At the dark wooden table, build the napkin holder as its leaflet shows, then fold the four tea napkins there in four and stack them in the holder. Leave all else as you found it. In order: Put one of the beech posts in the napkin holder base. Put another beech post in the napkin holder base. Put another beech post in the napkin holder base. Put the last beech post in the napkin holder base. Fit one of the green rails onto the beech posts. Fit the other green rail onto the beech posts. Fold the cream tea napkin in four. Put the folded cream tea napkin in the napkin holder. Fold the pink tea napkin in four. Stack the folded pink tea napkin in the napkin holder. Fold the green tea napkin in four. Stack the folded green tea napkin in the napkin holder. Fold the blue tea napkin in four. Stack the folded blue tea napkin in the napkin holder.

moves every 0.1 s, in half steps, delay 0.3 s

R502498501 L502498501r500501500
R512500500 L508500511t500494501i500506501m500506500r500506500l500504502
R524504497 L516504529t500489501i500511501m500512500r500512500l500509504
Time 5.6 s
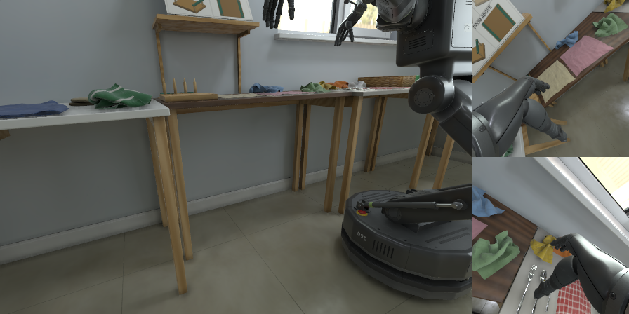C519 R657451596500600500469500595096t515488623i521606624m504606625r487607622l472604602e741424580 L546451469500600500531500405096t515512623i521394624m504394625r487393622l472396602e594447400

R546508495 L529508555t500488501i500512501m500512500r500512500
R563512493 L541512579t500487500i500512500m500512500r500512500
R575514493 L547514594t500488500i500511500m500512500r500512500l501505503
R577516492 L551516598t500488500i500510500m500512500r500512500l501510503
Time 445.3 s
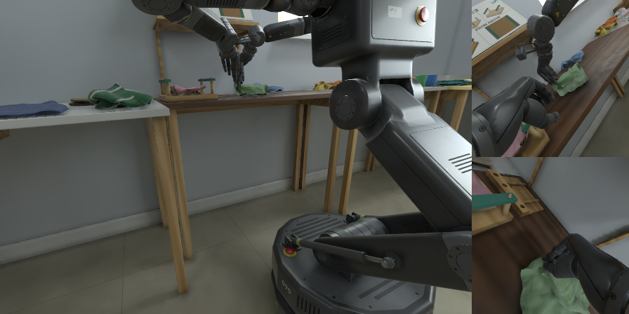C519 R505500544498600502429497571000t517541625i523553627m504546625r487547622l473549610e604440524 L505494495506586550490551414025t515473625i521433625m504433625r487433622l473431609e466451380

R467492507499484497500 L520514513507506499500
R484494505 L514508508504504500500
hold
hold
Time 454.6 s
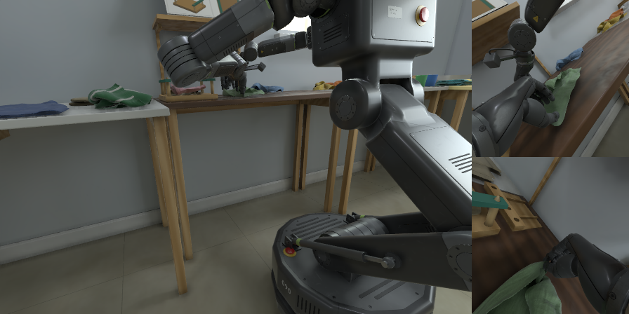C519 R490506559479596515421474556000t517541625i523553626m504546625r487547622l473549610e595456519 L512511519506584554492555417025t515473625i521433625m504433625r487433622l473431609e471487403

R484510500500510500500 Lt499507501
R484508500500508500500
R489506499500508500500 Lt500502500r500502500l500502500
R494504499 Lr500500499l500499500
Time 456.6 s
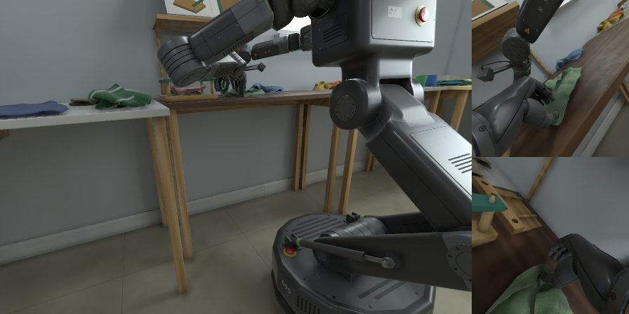C519 R485510560480597517427474563038t515521624i521574625m504573625r487574622l472575609e586458510 L512511519506584554492555417025t515472624i521433625m504433625r487433622l472431609e471487403

hold
hold
Lt501506501
hold
hold
Lt501506501
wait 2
R504484502
R504468502
R506446506 Lt501507501
R512434507500502500500
R528434511500506500500
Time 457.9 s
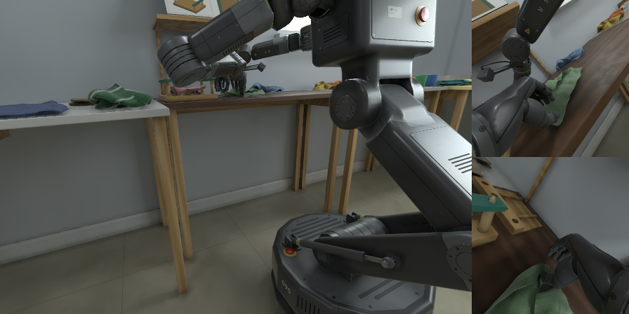C519 R485509560480597517426474563037t515521624i521573626m504573625r487574622l472575609e586458510 L512511519506584554492555417025t515473625i521433625m504433625r487433622l472431609e471487403

R545442513498510499500
R560460515496514498500
R567468516496516498500e557488542
R569474515496518498500e556494540
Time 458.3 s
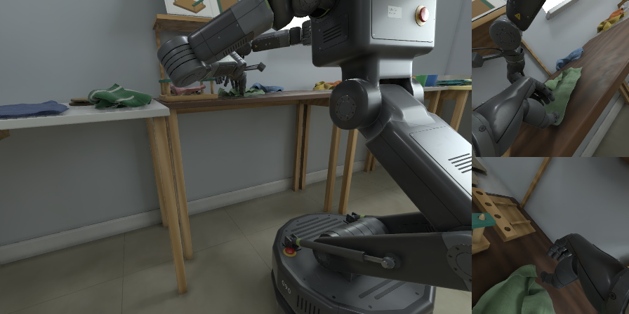C519 R486499561481597517427474564037t515521624i521573626m504573625r487574622l472575609e589452513 L512511519506584554492555417025t515473625i521433625m504433625r487433622l472431609e471487403

R569474515496518498500e554492534
R569476515497516496500
R569476515497516496500
R571478516497516496500
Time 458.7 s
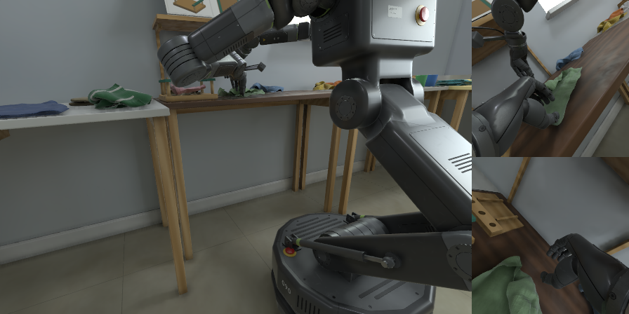C519 R498492564483597517434476571037t515521624i521573626m504573625r487574622l472575609e600448522 L512511519506584554492555417025t515473625i521433625m504433625r487433622l472431609e471487403

R571482516496516498500 Lt500507500
R573484517496516498500
R573492517495516497500
R573494517495514497500 Lt500506501
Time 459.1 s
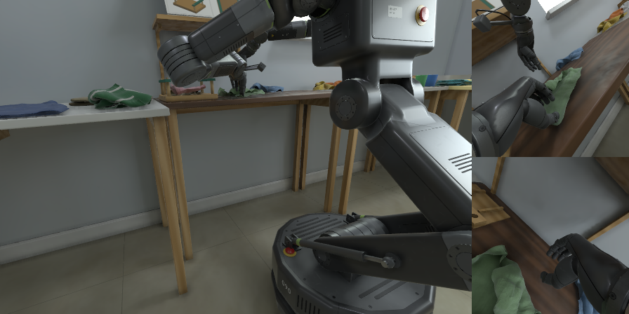C519 R511488567487598517442479578037t515521624i521573626m504573625r487574622l472575609e611444528 L512511519506584554492555417025t515473625i521433625m504433625r487433622l472431609e471487403

R573496517495514497500
R574496515495514497500
R572498514496514495500
R561498513496512495500
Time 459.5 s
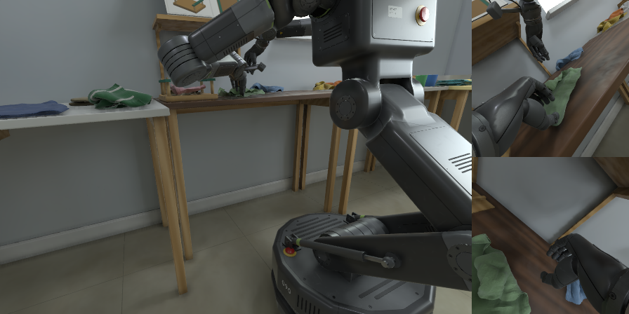C519 R524486571490598516450482585037t515521624i521573626m504573625r487574622l472575609e621442532 L512511519506584554492555417026t515474624i521433625m504433625r487433622l472431609e471487403

R546498511496510498500
R527498505
R511498501498502499500 Lt500505501
Lt500505502
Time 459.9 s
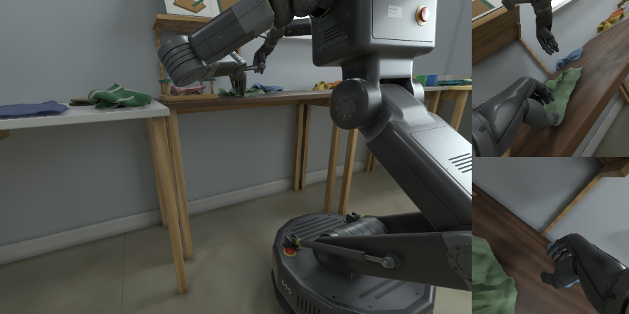C519 R537486574494599514457485589037t515521624i521573626m504573625r487574622l472575609e630441534 L512511519506584554492555417026t515474624i521433625m504433625r487433622l472431609e471487403

R501498498
hold
R500500496
R492500489498498499500
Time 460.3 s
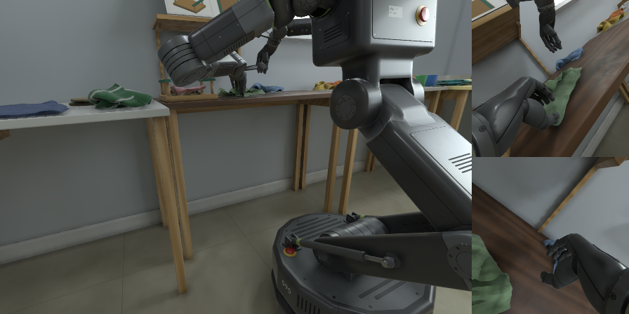C519 R540486575494599512459486590037t515521624i521573626m504573625r487574622l472575609e632441534 L512511519506584554492555417026t515474624i521433625m504433625r487433622l472431609e471487403

R482502479496496498500
R472502471496494498500
R467504464496494498500
R466504461495494497500 Lt500505500
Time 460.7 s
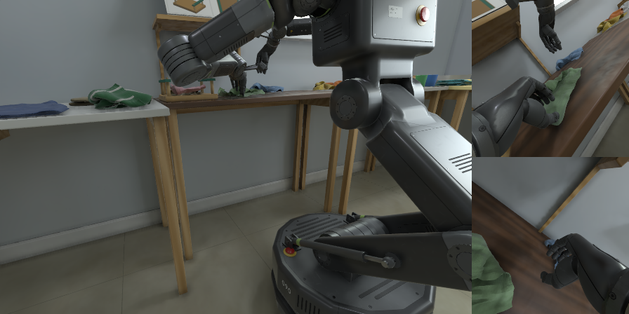C519 R539487573495599512459487590037t515521624i521573626m504573625r487574622l472575609e632441534 L512511519506584554492555417026t515473625i521433625m504433625r487433622l472431609e471487403

R465504460495494497500
R466504463495492497500
R465504460494492499500
R466504461492492498500
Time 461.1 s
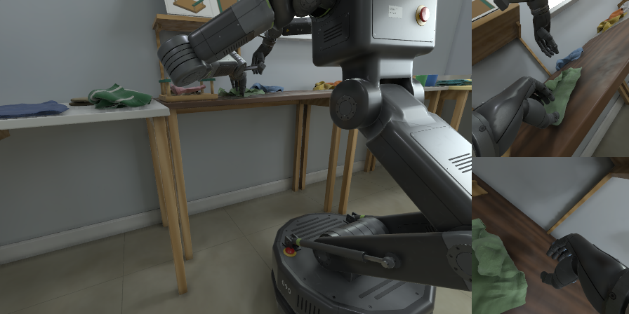C519 R533488567496600509455491589037t515521624i521573626m504573625r487574622l472575609e627441533 L512511519506584554492554417025t515473625i521433625m504433625r487433622l472431609e471487403

R466504461495494497500
R466504463495494497500
R464506462495494497500
R467508464495494497500
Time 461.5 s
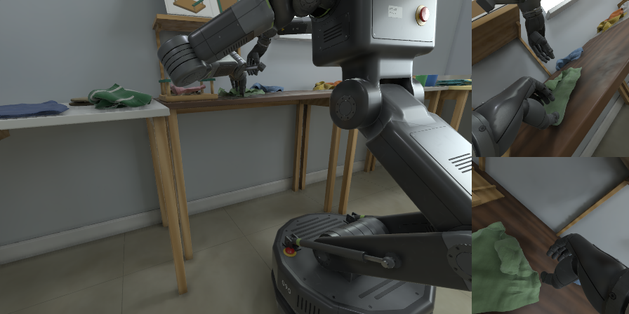C519 R526489559498600504451495587037t515521624i521573626m504573625r487574622l472575609e620441531 L512511519506584554492555417026t515473624i521433625m504433625r487433622l472431609e471487403

R469516465496494498500
R472524469
R474534472
R477538476
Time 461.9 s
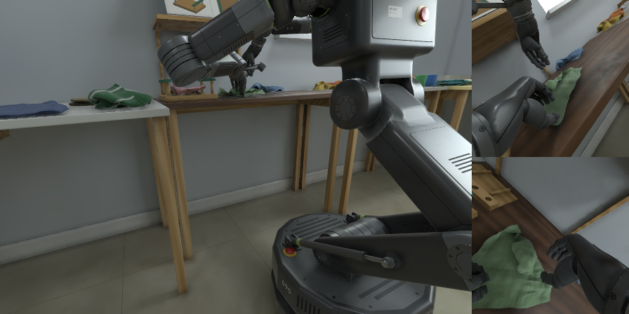C519 R519491552500600501447499585037t515521624i521573626m504573625r487574622l472575609e614441529 L512511519506584554492555417025t515473624i521433625m504433625r487433622l472431609e471487403

R483544481
R491546488
R497548494
R499550497
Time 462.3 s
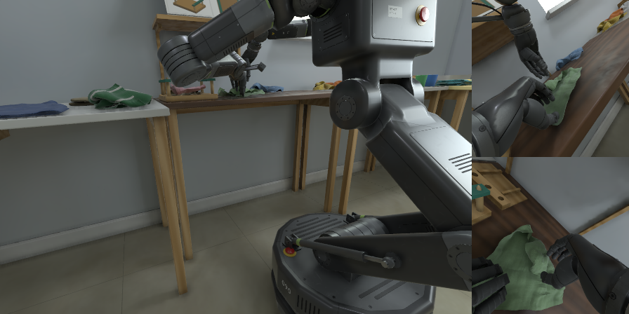C519 R514497547500600501446500584037t515521624i521573626m504573625r487574622l472575609e608444527 L512511519506584554492555417025t515473624i521433625m504433625r487433622l472431609e471487403

R501546498
R503538499
R503520499
R503510499
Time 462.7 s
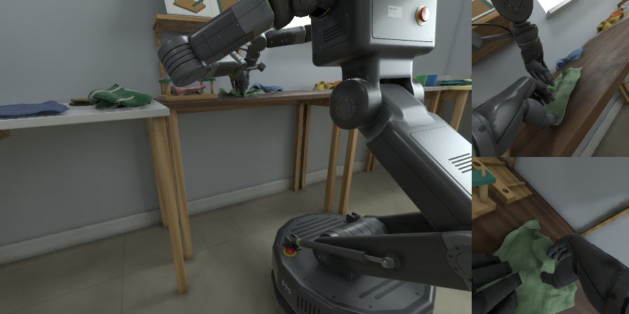C519 R513507546500600501446500584037t515521624i521573626m504573625r487574622l472575609e606449526 L512511519506584554492554417025t515473624i521433625m504433625r487433622l472431609e471487403

hold
Lt500505501
hold
Rt500502500i500496499m500498500r500497500l500496500
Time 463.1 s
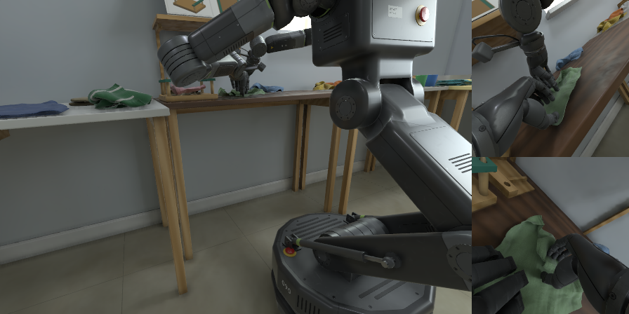C519 R513511546500600501446500584037t515521624i521573626m504573625r487574622l472575609e606452526 L512511519506584554492555417026t515473624i521433625m504433625r487433622l472431609e471487403

Rt500505500i500493499m500495500r500495500l500494500
Ri500494500r500495500l500494500
Rt500504500i500496500m500495500r500495500l500495500
Rt500504500i500496500m500495500r500495500l500495500
Rt500504500i500495500m500495500r500495500l501495500
Rt500504500m500495500r500495500l501495500
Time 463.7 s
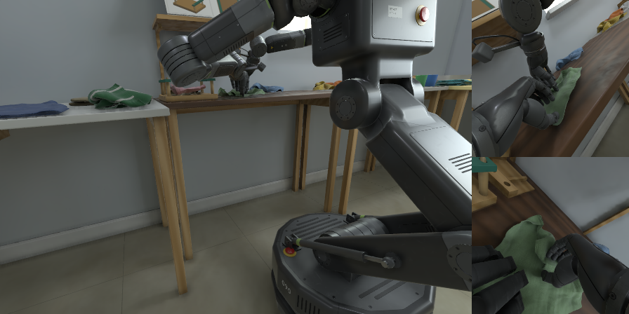C519 R513511546500600501446499584028t515525624i521567625m504569625r487569622l472570609e606452526 L512511519506584554492555417025t515473624i521433625m504433625r487433622l472431609e471487403

Rt500504500i500495500m500495500r500495500l500495500
Rt500504500i500495500m500495500r500495500l500496500
Rt500504500i500495500m500495500r500495500l500496500
Rt500505500i500495500m500495500r500495500l500496500
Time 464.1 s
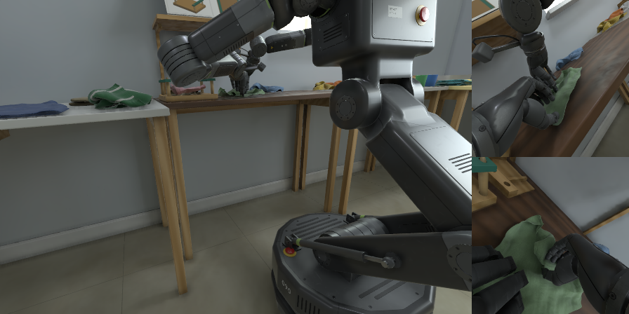C519 R513511546500600501446499584018t515529624i521562625m504563625r487563622l473564609e606452526 L512511519506584554492555417026t515473624i521433625m504433625r487433622l472431609e471487403

Rt500505500i500494500m500495500r500495500l500496500
Rt500506500i500494500m500494500r500495500l500496500
Rt500506499i500493499m500494499r500495500l500495500
Rt499507499i500493498m500493499r500495500l500495500
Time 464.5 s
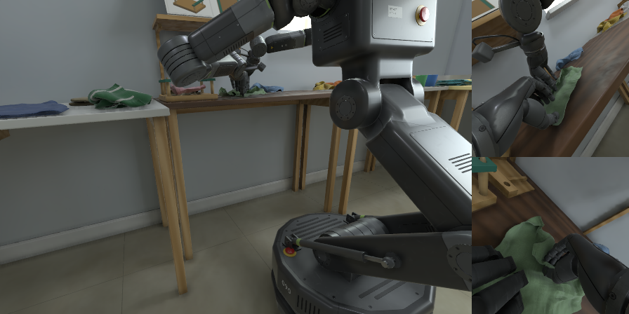C519 R513511546500600501446499584009t515533625i521556626m504557626r487557622l472558609e606452526 L512511519506584554492555417026t515473624i521433625m504433625r487433622l472431609e471487403

Rt499507499m500493499r500495500l500495500 Lt500504501
Rt500508497i499495498m500498498
Rt501517494i499490496m501495497
Rt502525490i498485494m501493496
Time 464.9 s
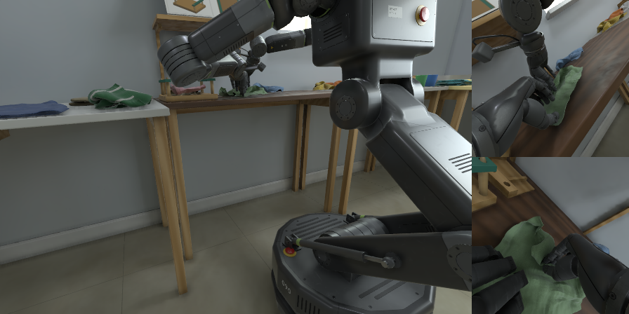C519 R513511546500600501446499584001t516536625i521551626m504552626r487551622l472552609e606452526 L512511519506584554492555417026t515473624i521433625m504433625r487433622l472431609e471487403

Rt502526490
hold
Ri500485494
hold
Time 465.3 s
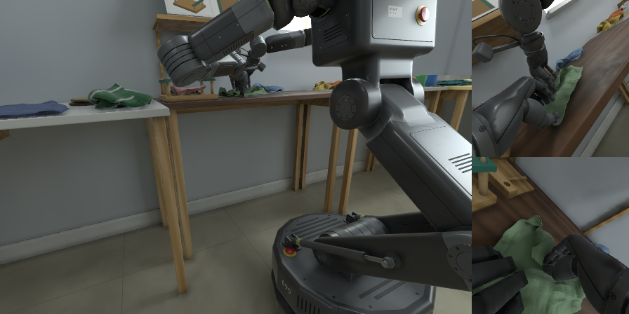C519 R513511546500600501446499584000t515537625i521551626m504551626r487547622l472549609e606452526 L512511519506584554492554417025t515473624i521433625m504433625r487433622l472431609e471487403

hold
hold
hold
hold
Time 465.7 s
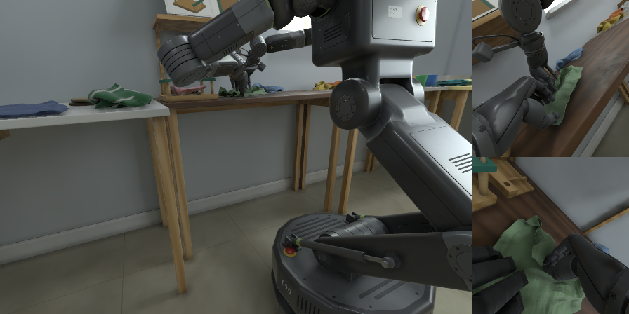C519 R513511546500600501446499584000t515536625i519550625m504551626r487547622l472549609e606452526 L512511519506584554492554417025t515473624i521433625m504433625r487433622l472431609e471487403

Lt500505501
hold
hold
hold
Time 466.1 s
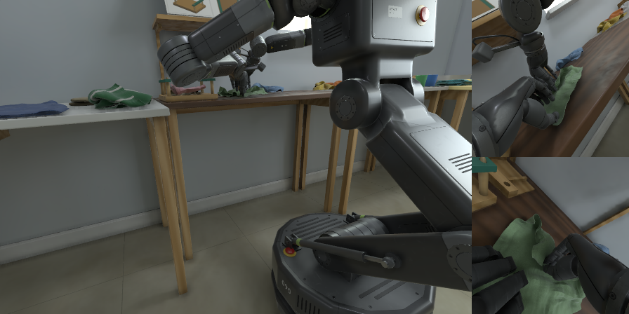C519 R513511546500600501446499584000t515536625i519550625m504551626r487547622l472549609e606452526 L512511519506584554492554417025t515473624i521433625m504433625r487433622l472431609e471487403

hold
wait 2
R504488502
R504478505
R504462509
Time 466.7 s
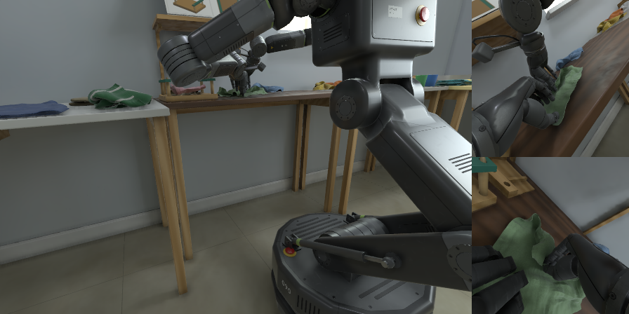C519 R513511546500600501446499584000t515536625i519550625m504551626r487547622l472549609e606452526 L512511519506584554492555417025t515473625i521433625m504433625r487433622l472431609e471487403

R504456514497500501500 Lt499505500
R507452520501504503500
R511456526504506502500
R514464533509510505500
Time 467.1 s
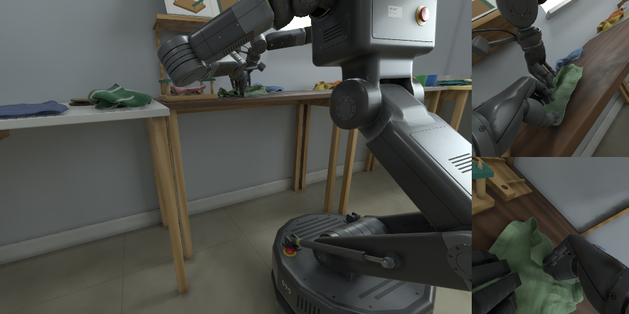C519 R513507547500600501446500584000t515536625i519550625m504551626r487547622l472549609e606450526 L512511519506584554492555417025t515473625i521433625m504433625r487433622l472431609e471487403

R515468540511512506500
R517476544514514508500 Lt500504501
R519478545514516508500
R519486545514516508500
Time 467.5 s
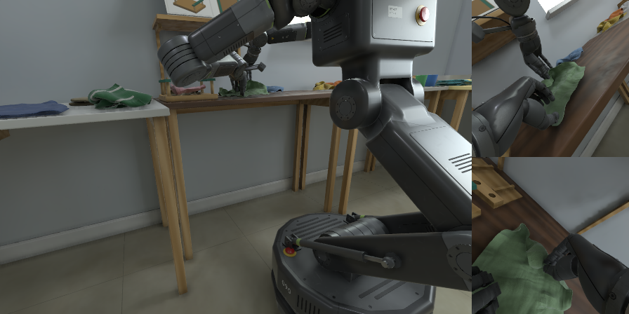C519 R515500553498600503450496587000t515536625i519550625m504551626r487547622l472549609e608446527 L512511519506584554492555417026t515473624i521433625m504433625r487433622l472431609e471487403

R517492544515514506500
R517504544515514506500
R519510545517514507500
R519514545517514507500e505522503
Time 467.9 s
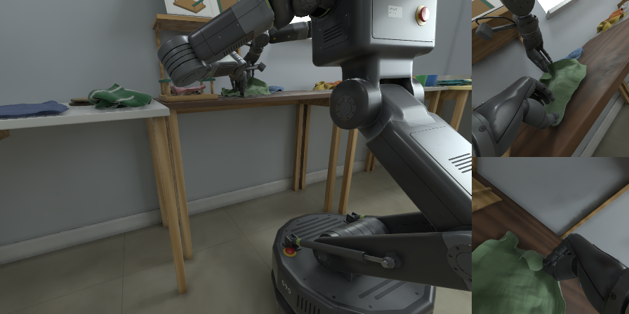C519 R518496562494599513459486590000t515536625i519550625m504551626r487547622l472549609e610445528 L512511519506584554492555417025t515473624i521433625m504433625r487433622l472431609e471487403

R519514545517512507500
R515514535513510505500
R511508529510508503500
R506502515
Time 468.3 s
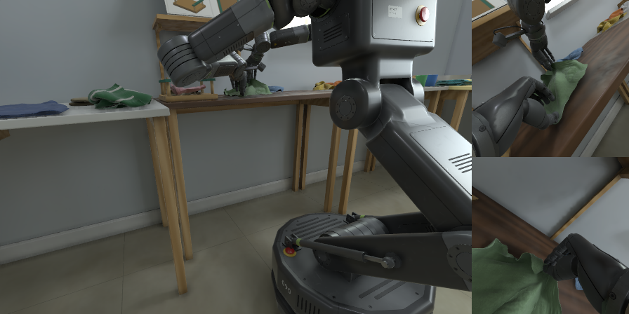C519 R520498571492597524468475591000t515536625i519550625m504551626r487547622l472549609e611447528 L512511519506584554492554417025t515473624i521433625m504433625r487433622l472431609e471487403

hold
Lt500505501
R504498500502500501500
hold
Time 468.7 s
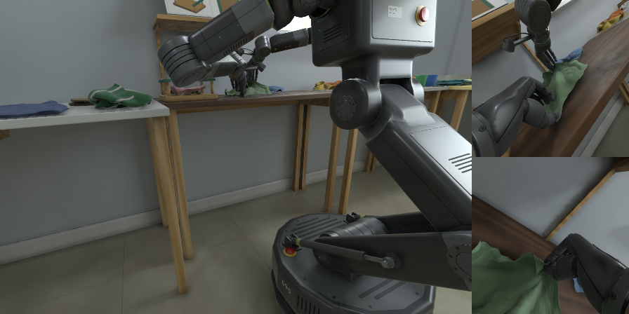C519 R522500576491595529473470591000t515536625i519550626m504549625r487547622l472549609e612449528 L512511519506584554492555417024t515472624i521433625m504433625r487433622l472431609e471487403

Lt500506501
hold
R502502501
R504508502501502498500
R503516504 Lt499507501
R504524505500504500500
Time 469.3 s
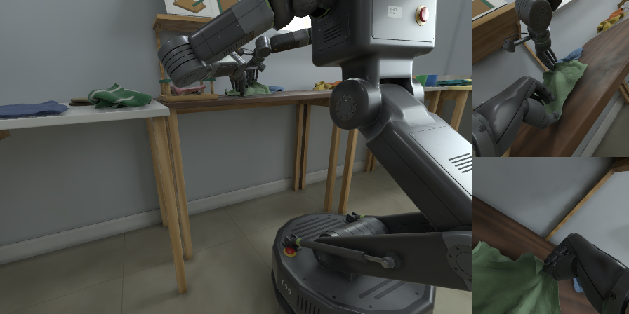C519 R522500576491595529473469591000t515536625i519550626m504549625r487547622l472549609e612449529 L512511519506584554492555417024t515472624i521433625m504433625r487433622l472431609e471487403

R503530506500504500500
R505532507
R503528506503502499500
R504522505502502501500 Lt499508501
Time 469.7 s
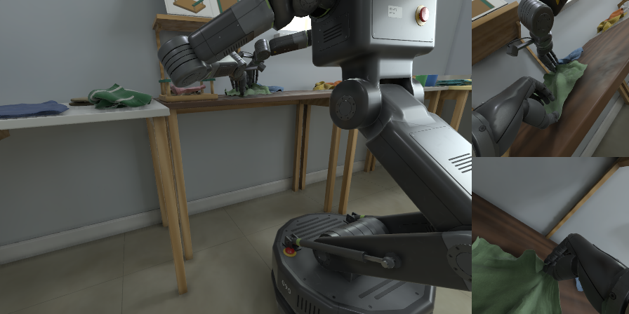C519 R522504576492595529475469592000t515536625i519550626m504549625r487547622l472549609e611451528 L512511519506584554492555417024t515472624i521433625m504433625r487433622l472431609e471487403

R504514502
R504506502500502500500
hold
hold
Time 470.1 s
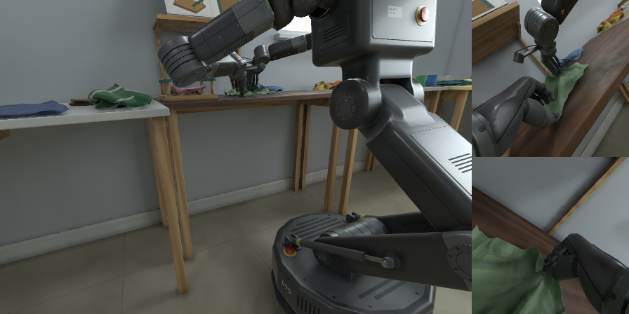C519 R522509577492595530476469592000t515536625i519550626m504549625r487547622l472549609e609454527 L512511519506584554492555417024t515472624i521433625m504433625r487433622l472431609e471487403

hold
hold
Rt503524490i500487494m500496497r500501500l500501500 Lt499508501
Rt501511495i501498498m500505499r499509501l498507501
